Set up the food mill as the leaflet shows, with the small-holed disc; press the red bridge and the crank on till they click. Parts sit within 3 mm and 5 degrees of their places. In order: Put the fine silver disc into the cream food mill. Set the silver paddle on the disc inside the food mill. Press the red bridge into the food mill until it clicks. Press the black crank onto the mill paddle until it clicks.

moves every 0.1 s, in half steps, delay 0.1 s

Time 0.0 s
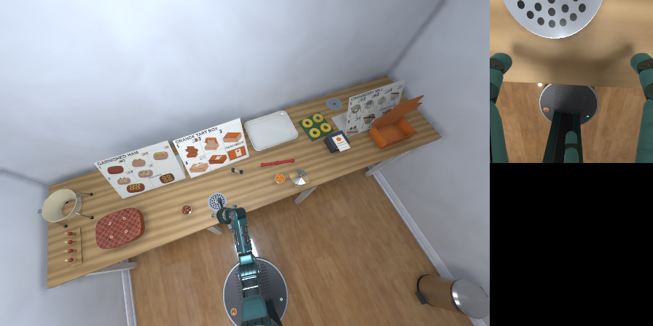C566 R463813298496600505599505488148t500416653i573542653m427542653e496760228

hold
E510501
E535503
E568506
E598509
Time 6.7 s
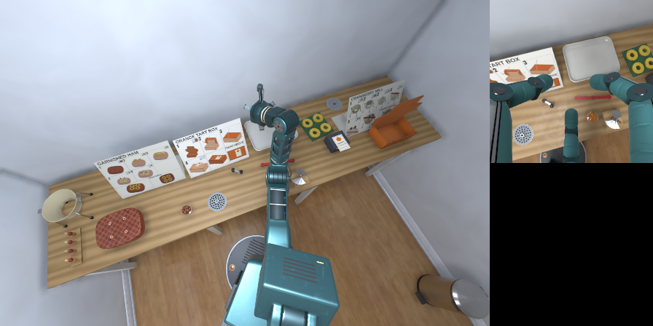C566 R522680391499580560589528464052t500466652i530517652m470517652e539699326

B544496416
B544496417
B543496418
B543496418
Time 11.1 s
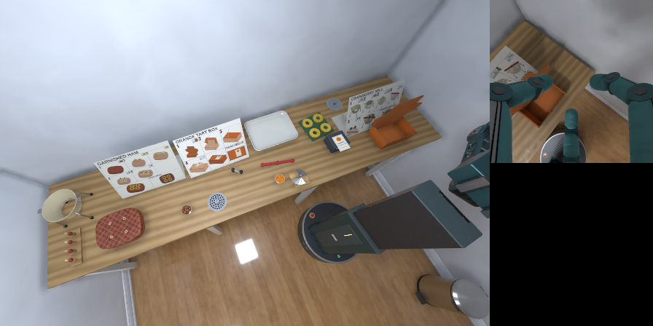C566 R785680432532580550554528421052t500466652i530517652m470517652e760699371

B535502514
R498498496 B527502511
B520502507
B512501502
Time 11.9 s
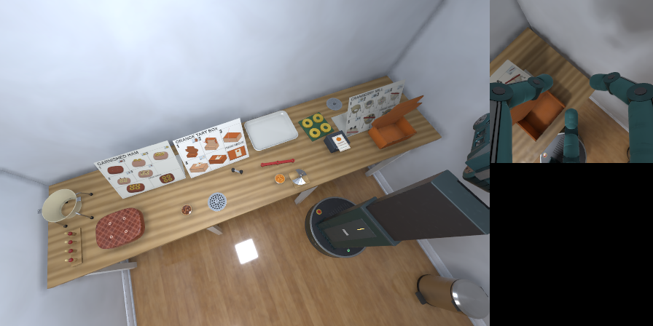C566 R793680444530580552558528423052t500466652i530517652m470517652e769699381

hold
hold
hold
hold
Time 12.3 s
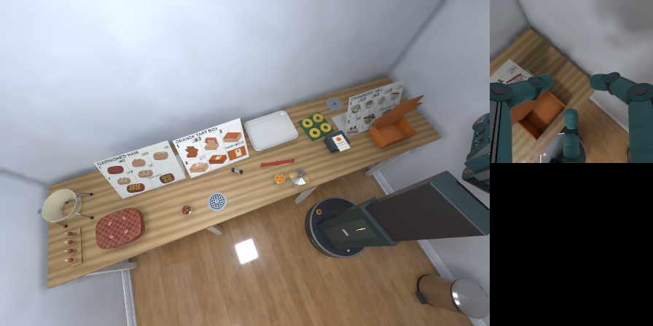C566 R792680445530580552558528424052t500466652i530517652m470517652e769699381

hold
B500500500
B501500504
B502500509
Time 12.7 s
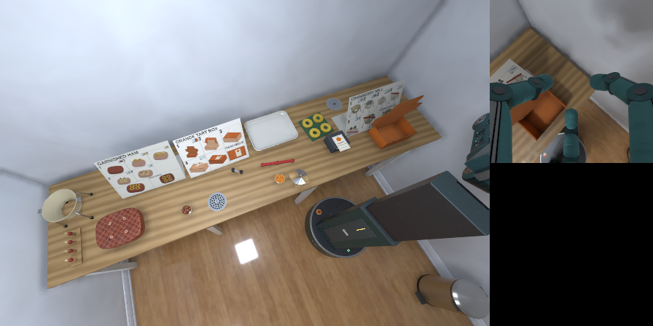C566 R792679444530580552558528424052t500466652i530517652m470517652e769699381

B504500516
B505500522
R499500501 B507500528
B508500533
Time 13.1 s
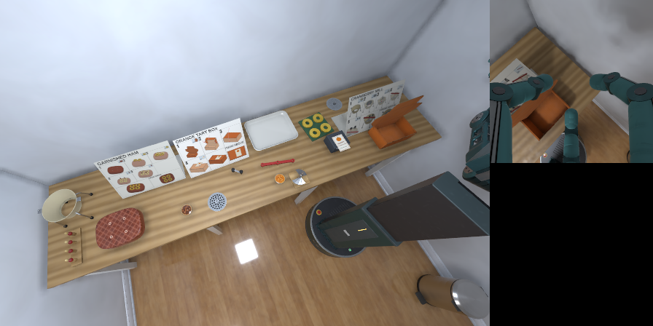C566 R785680451527580554563528427052t500466652i530517652m470517652e765699387

R499500501 B510500539
B511500544
B512501550
R500502503 B512501554
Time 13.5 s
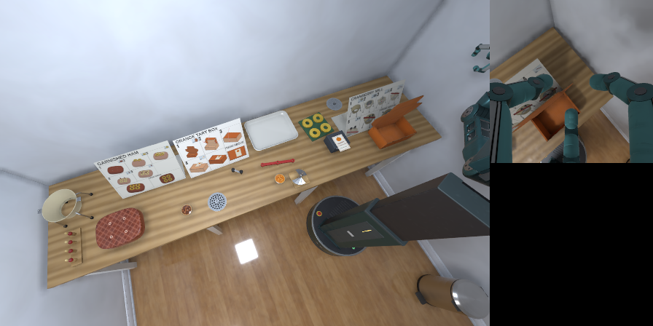C566 R769679463520580557571528436052t500466652i530517652m470517652e757699398

R497500502 B514501559
B515501563
B516501568
B516501571
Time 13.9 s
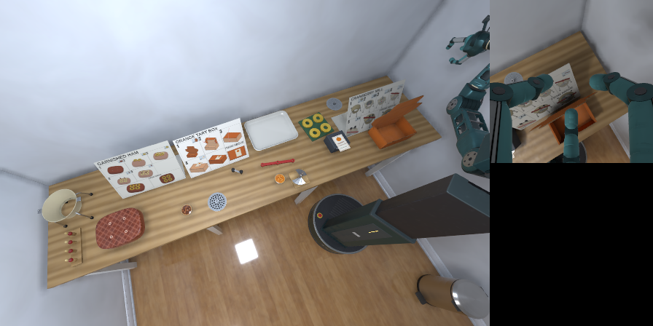C566 R742679477508580560582528451052t500466652i530517652m470517652e743699412

B517501574
B518502578
R497500499 B518502580
B519502581
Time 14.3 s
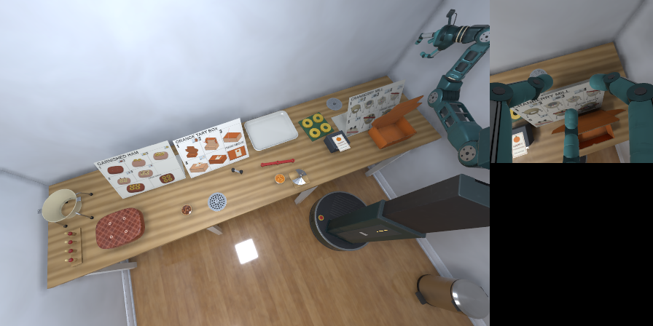C566 R707679487494580560592528471052t500466652i530517652m470517652e722699424

B519502581
B519502582
B519502583
B519502583
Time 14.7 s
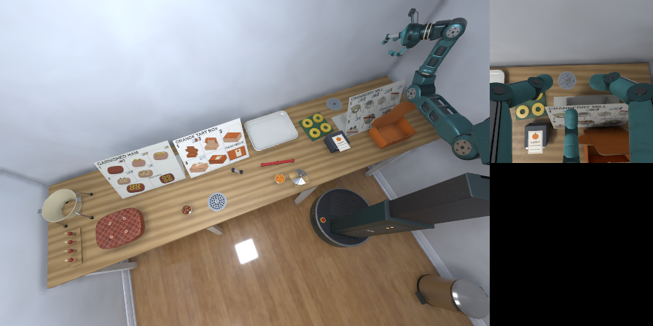C566 R667680489479580556596528495052t500466652i530517652m470517652e698699431

B519502582
B518502580
B518502578
B518502577
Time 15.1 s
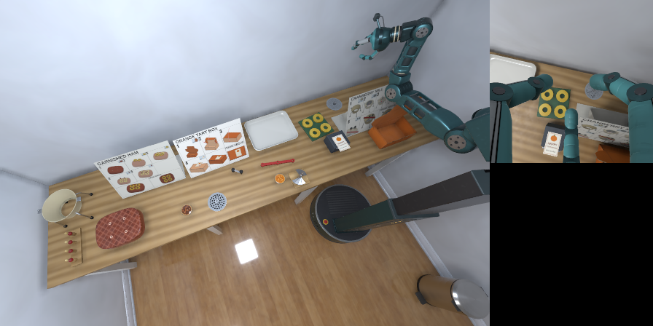C566 R628680480466580549594528520052t500466652i530517652m470517652e673699432

B517502574
B516502570
B515502567
B514502563
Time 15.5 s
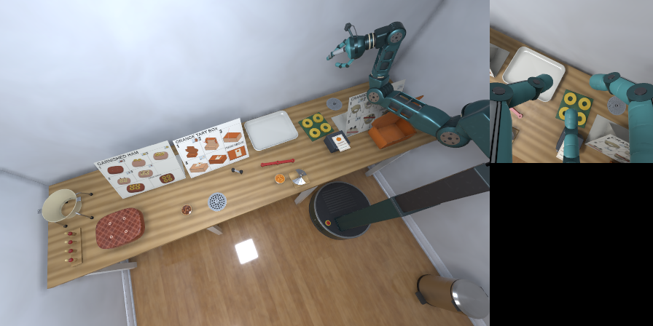C566 R597680464456580540587528540052t500466652i530517652m470517652e651699427

B513502559
B513502554
B512502549
R502500501 B510502543
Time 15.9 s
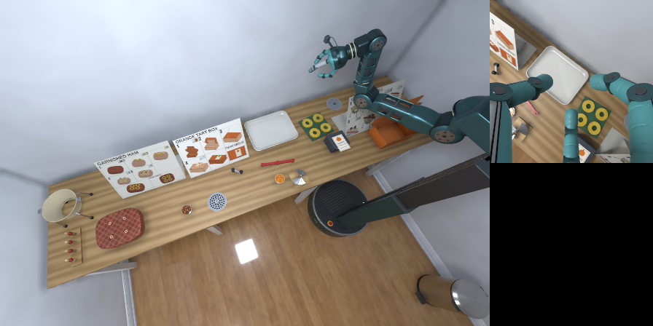C566 R574680446449580532578528556052t500466652i530517652m470517652e636699421

B508502538
B507502533
R503498500 B506502528
B505502522
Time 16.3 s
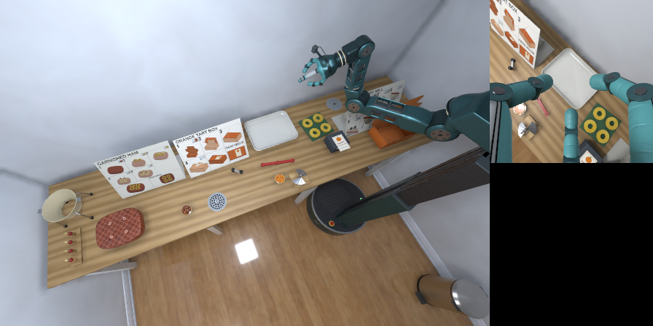C566 R562680434446580526572528564052t500466652i530517652m470517652e627699416

B503502516
R503500503 B502502510
hold
hold
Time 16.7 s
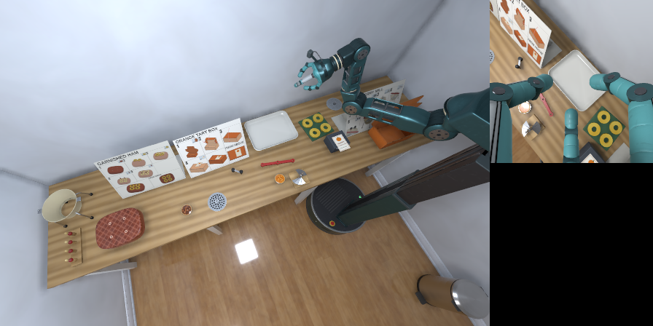C566 R559680430445580524569528567052t500466652i530517652m470517652e625699414

B500500500
R500504500
R500516500e500516500
R500530500e500530500
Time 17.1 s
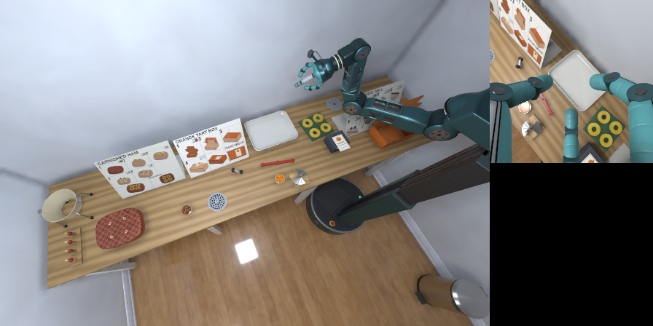C566 R559680430445580524569528566052t500466652i530517652m470517652e625701414

R498542501e500540500
R498550501e502548499
R500548500e502546499
R502536499e500538500
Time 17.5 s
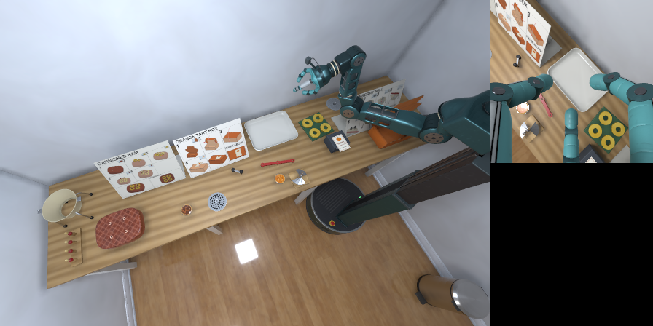C566 R559690430445580524569528567052t500466652i530517652m470517652e625711414

R502536499e500538500
R500536500e500538500
R500538500e500538500
R500536500e500536500
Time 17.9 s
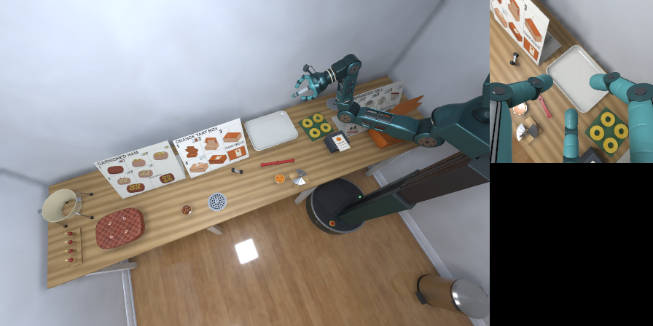C566 R559698430445580524569528567052t500466652i530517652m470517652e625719414

R500536500e500536500
R500534500e500534500
R500532500e500534500
R500534500e500534500
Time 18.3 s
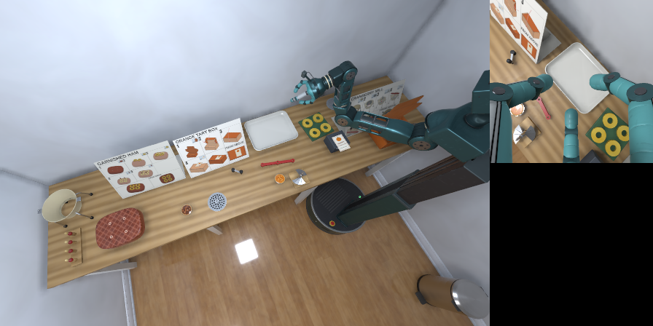C566 R559706430445580524569528567052t500466652i530517652m470517652e625727414

R500534500e500534500
R500528500e498530501
R500518500e497520503
hold
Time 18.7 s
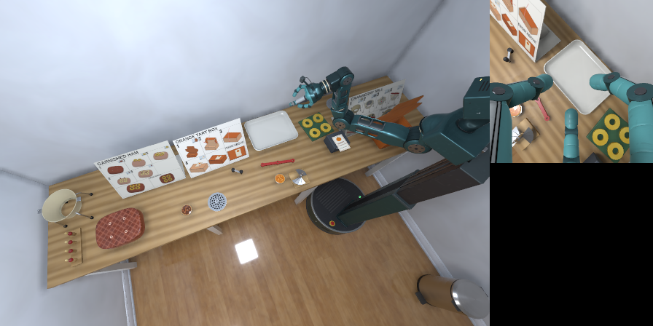C566 R559713430445580524569528567052t500466652i530517652m470517652e625733414

hold
R502500499
hold
hold
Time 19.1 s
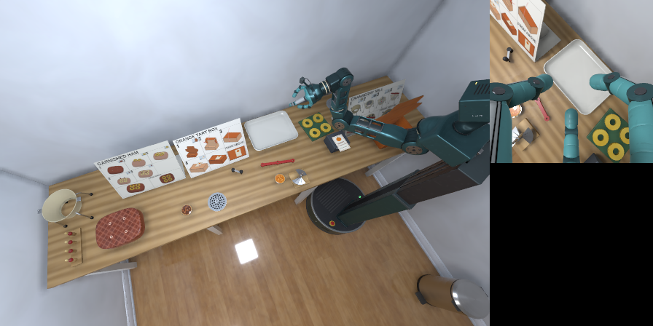C566 R559713430445580524569528567052t500466652i530517652m470517652e625733414

R493522517503500495500t500504500i497498500m503498500
R486544533509500489500t500505500i496498500m504498500
R484568549517498483500i496498500m504498500
R485586559523494477500t500505500i496498500m504498500
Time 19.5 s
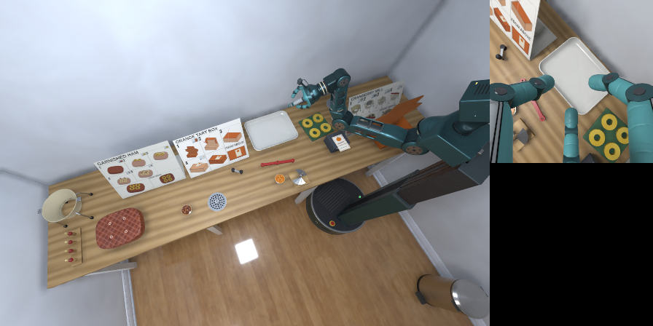C566 R557720434449582528570521568045t500470652i527516652m473516652e625735414

R487596564526490475500t500505500i496498500m504498500
R492602563530486474500t500505500i496498500m504498500
R497604561537480473500t500505500i496498500m504498500
R500600558542474472500t500505500i496498500m504498500
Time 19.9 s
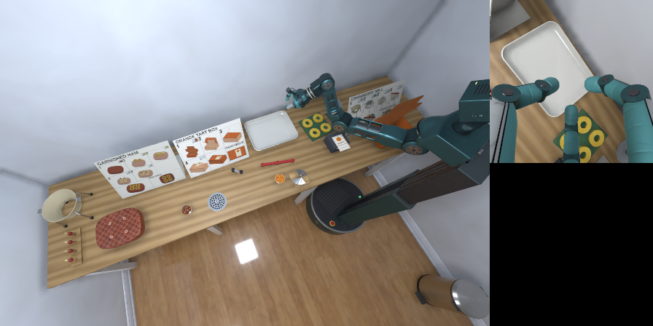C566 R555741449463583541565492575035t500475652i523513652m477513652e627741414

R505594554543466470500t500505500i496498500m504498500
R508588549546460470500t500505500i496498500m504498500
R508578546546456470500t500505500i496498500m504498500
R510566542547452469500t500505500i496498500m504498500
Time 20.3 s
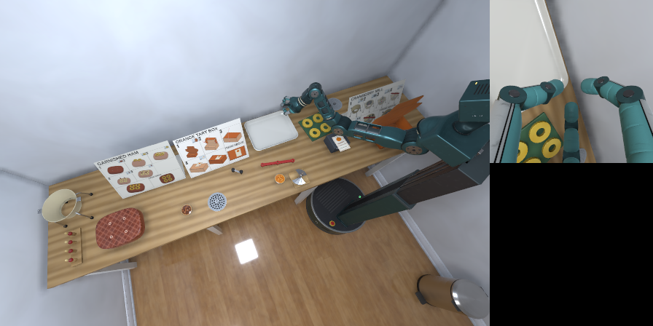C566 R557762461467574558538454580024t500482652i518511652m482511652e629749412

R513554539546446468500t500505500i496498500m504498500
R513546536545444466500t500505500i496498500m504498500
R516536536542444463500t500505500i496498500m504498500
R519530537540444460500t500505500i496498500m504498500
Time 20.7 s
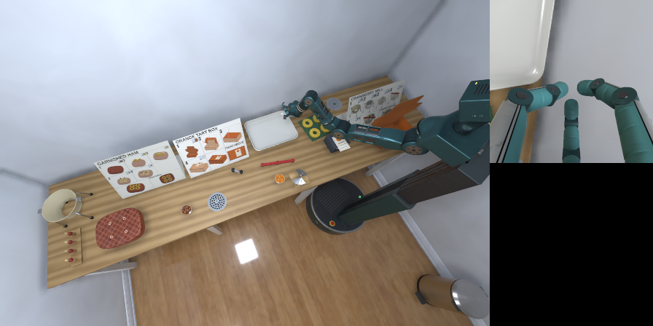C566 R559773470459562567492424565013t500488652i514508652m486508652e632755411

R526524539535444458500t500505500i496497500m504498500
R531518542534446457500t500505500i496497500m504497500
R540514545530446452500t500504500i495497500m504497500
R547512544526448448500i495497500m505497500
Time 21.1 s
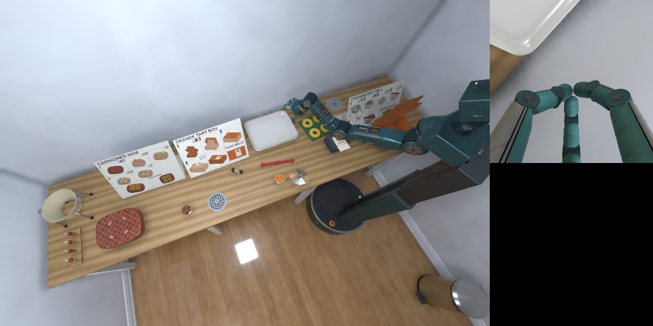C566 R565778479450559564446422530003t500494653i510506653m490506653e634757414

R555510548524450445500i495497500m505497500
R562508547519452443500t500504498i496498498m504498498
R571506547514456443500t500506497i494496496m506496496
R578504546510460441500
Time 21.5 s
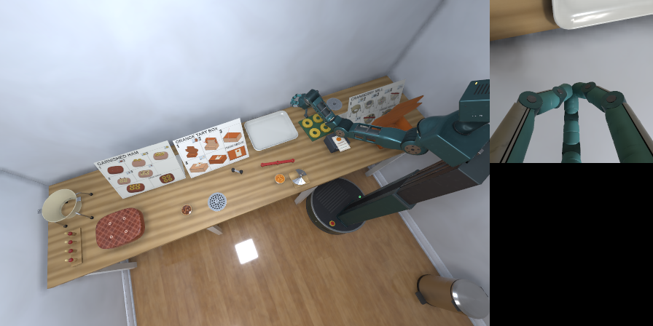C566 R578780489455570555414450493000t500494653i508504654m492504654e637756418

R584504544507462441500
R587502541503464439500
R590504539500466439500
R594504537495468440500
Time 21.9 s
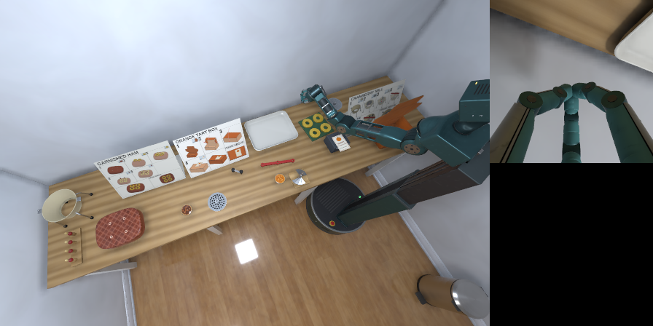C566 R598781498475584548407492465000t500494653i507504653m493504653e641755423

R596510533493470440500m505497497
R594512532490470440500t500505497
R594520529486470441500
R596526528484470442500i495497497
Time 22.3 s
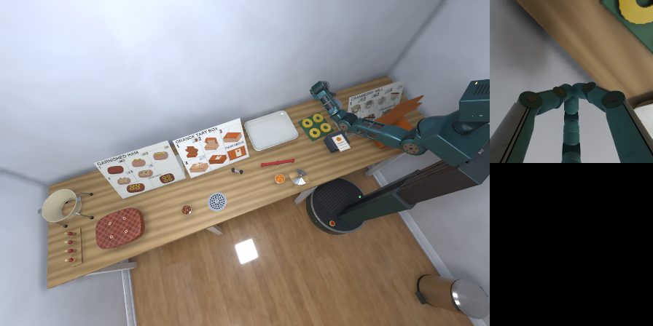C566 R620784505505592539422528444000t500494653i507504653m492504653e646756427

R595534523482470444500t500504498
R594540522480470443500
R591544519477470446500
R590552514475470447500
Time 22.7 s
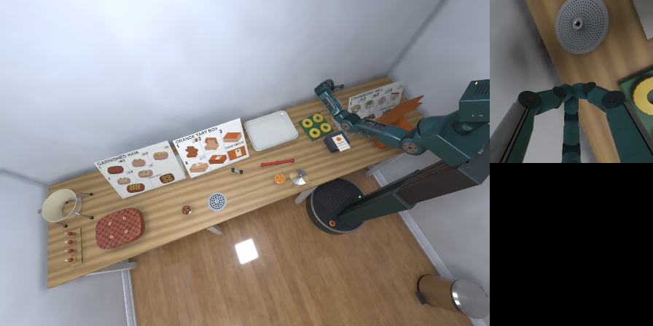C566 R641791510537588530454545423000t500494653i507504653m493504653e652762428

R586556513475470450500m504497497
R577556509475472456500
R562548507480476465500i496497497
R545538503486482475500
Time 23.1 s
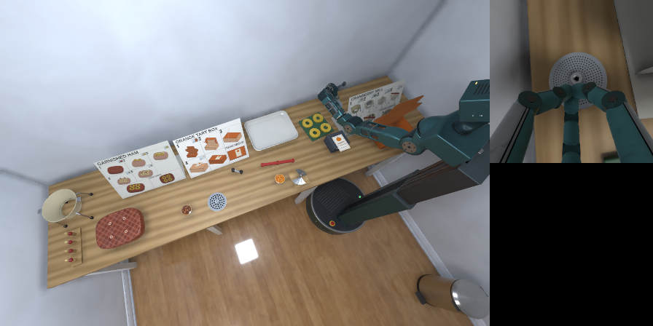C566 R660803513560576524488539409000t500494653i507504653m492504653e660769427

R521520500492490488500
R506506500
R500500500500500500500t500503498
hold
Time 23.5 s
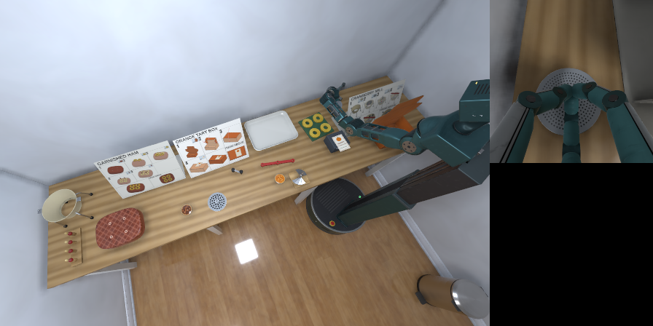C566 R664806513565572524497535406000t500494653i508504653m492504653e661771426

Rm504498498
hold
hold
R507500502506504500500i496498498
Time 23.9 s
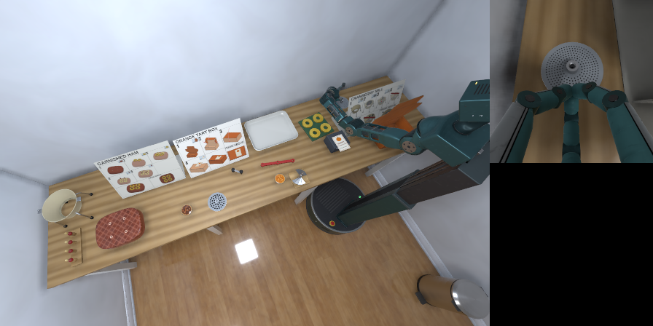C566 R664806513565572524497535406000t500493653i508504653m492504653e661771426

R517500504510506502500
R521504506515508502500
R521504506523510502500
R520506504525510502500
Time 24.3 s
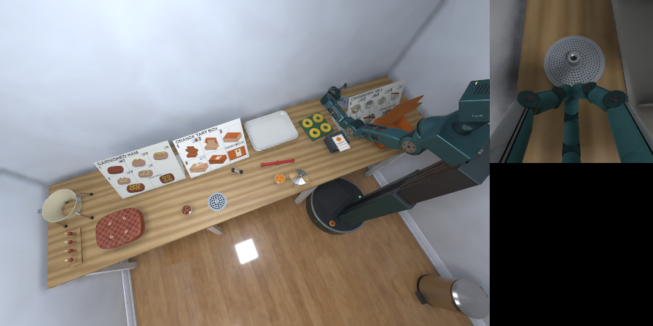C566 R668807514565570528491543410000t500493653i508504653m492504653e663773425

R520506504525510502500t500503498
R518504503525510502500
R517506501525510502500
R518508503527508503500
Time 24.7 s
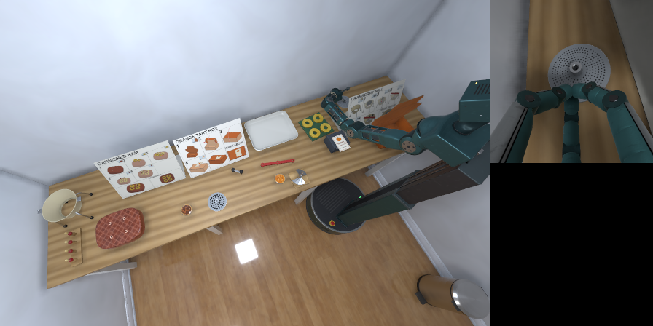C566 R672808515567565536484560421000t500493652i508504653m492504653e664775424

R517508504527508503500
R517508504525508505500
R518510503525508505500
R520514501522508504500
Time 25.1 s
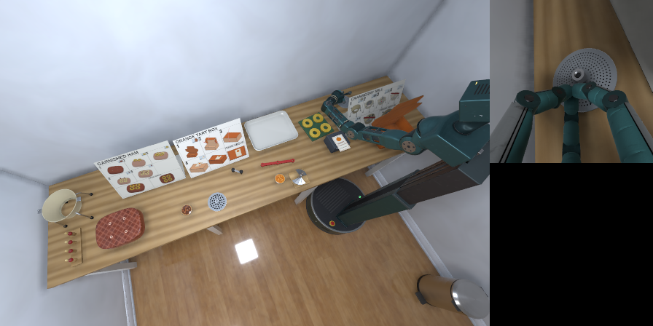C566 R676809516567559544478573436000t500493652i508504653m492504653e666777423

R518514503521508506500
R514514504515506505500
R510516502508504503500
R504518499503502500500
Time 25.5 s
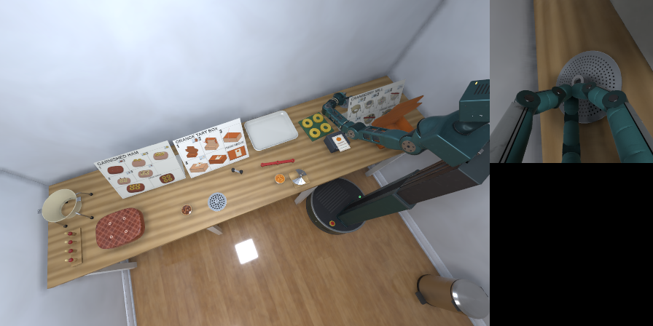C566 R679812517568555549472580447000t500493652i508504653m492504653e666776424

R502516499
R500514500
R497510500
R494506500498500501500
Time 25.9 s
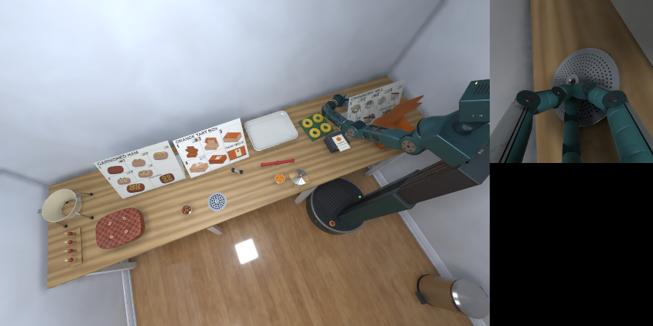C566 R680816517568555549472581448000t500493652i508504653m492504653e665773426

R492502499
R487500498497498503500
R482500497495496504500
R478500496494494502500i497498498
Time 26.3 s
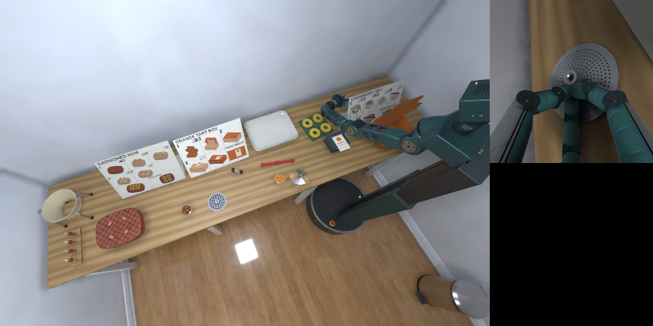C566 R677816516567557548471579446000t500493652i508504653m492504653e664774425

R475498495493494504500
R469498495491494505500
R461498495490492506500
R451498492488490508500
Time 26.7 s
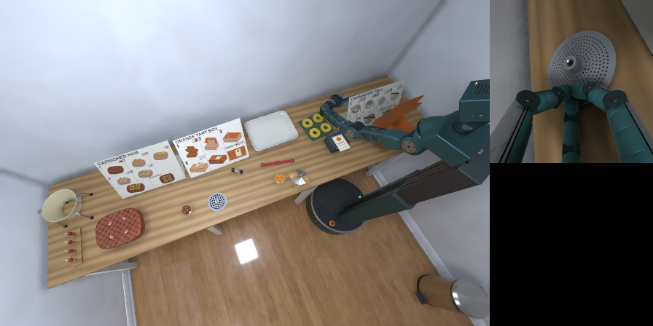C566 R671816515563562548471575441000t500493652i508504652m492504653e663775423

R445500492487490509500
R444498493487488509500
R448498492487484509500
R454498493485480508500
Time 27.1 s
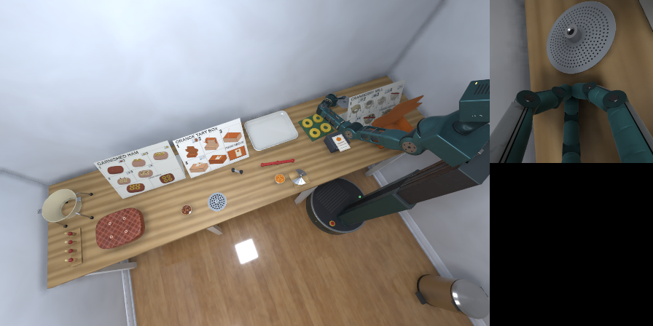C566 R659816514554570547472567431000t500493652i508504652m492504653e660775421

R461498495484478506500
R462498496486478505500
R461500495486478505500
R459500496484478506500
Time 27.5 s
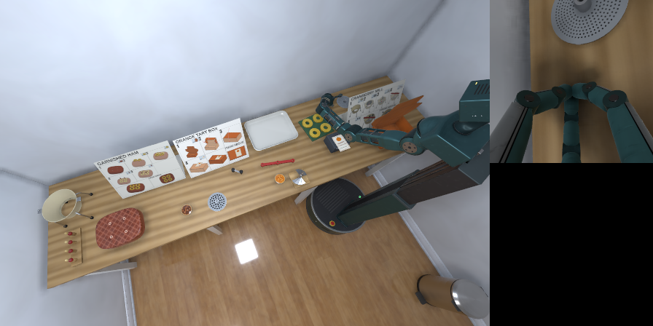C566 R650816513543577546482558420000t500493652i508504652m492504653e660777419

R459498496484478506500
R462498496487478506500
R465500496488480505500m503498498
R473500497490486504500
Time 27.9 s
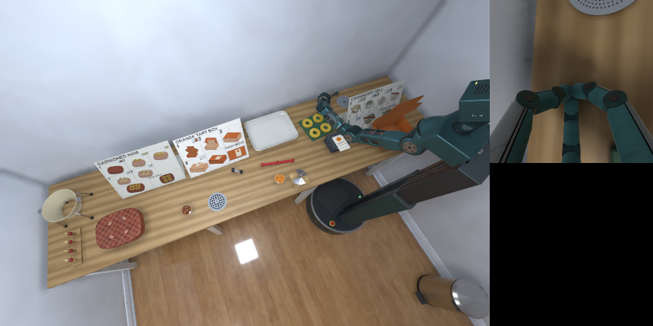C566 R641816512533584543494548412000t500493652i508504652m492504653e660777418

R483498499493490504500
R492500499
hold
hold
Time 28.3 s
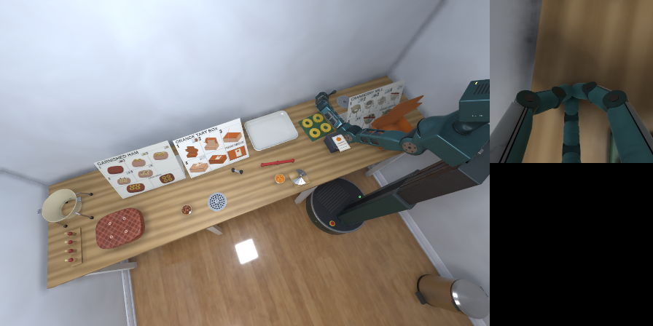C566 R637816511529586541498544410000t500493652i508504652m492504652e660777419

hold
R506490495502502499500t500497500i502501500m498501500
R511482491503506497500t500472505i523513505m477513505
R514482488506508498500t500447503i545526503m455526503
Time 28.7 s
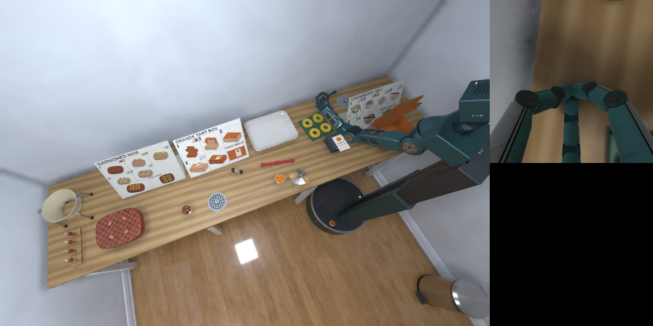C566 R638814510530586542497545411012t500486654i512507654m488507654e660778418

R518484490506508498500t500448500i549528499m451528499
R521484490505508496500t500463496m466519496
R520484493506510495500t500483496i516509496
R522486494507512496500t500494498m495503498
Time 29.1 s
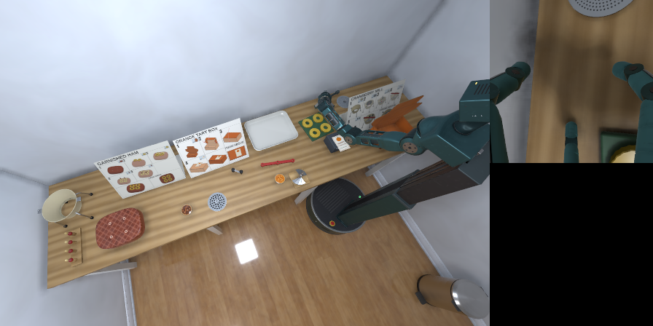C566 R642811508535583544492549413120t500432653i559534654m441534654e661780416

R522486494507512496500
R522488494509512495500
R522490494509512495500
R523488496509512495500
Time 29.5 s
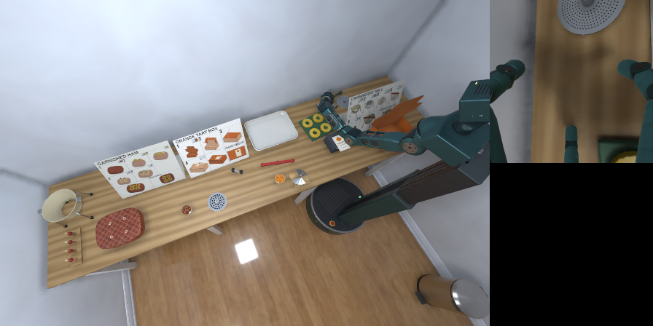C566 R647808507542579545486555417122t500431653i560535653m440535653e661781415

R523488496509514495500t500501500i499499500m501500500
R524490495508514493500
R524490497510514494500
R524490497510514494500
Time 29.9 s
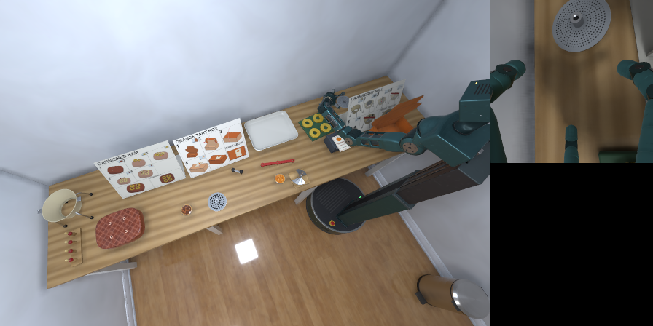C566 R653805506549574546480561423121t500432652i559534653m441534653e662781414

R524490497509514495500
R524490497509514495500
R526492499510514494500
R526492499510516494500
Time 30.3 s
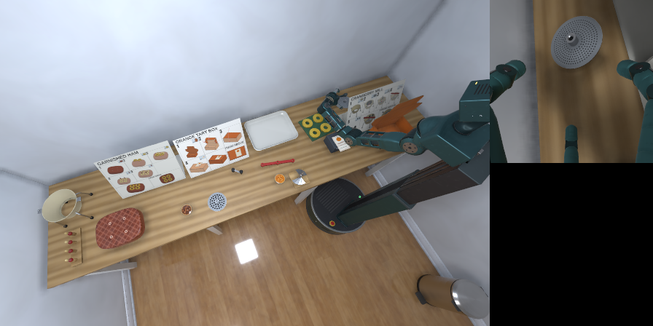C566 R659803506557568546475567430120t500432652i559534653m441534653e662781415

R526492499509516495500
R526492499509514495500
R526492499509514495500
R526492499509514495500
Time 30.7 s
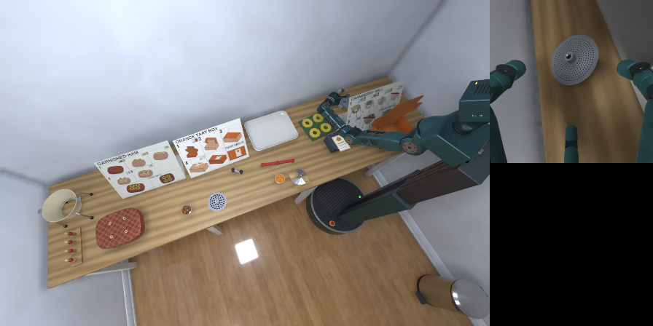C566 R665801505565563543471573438120t500432652i559534653m441534653e662780416

R524492500509512495500
R525494502509512495500
R527494500509512495500
R528494502506512495500
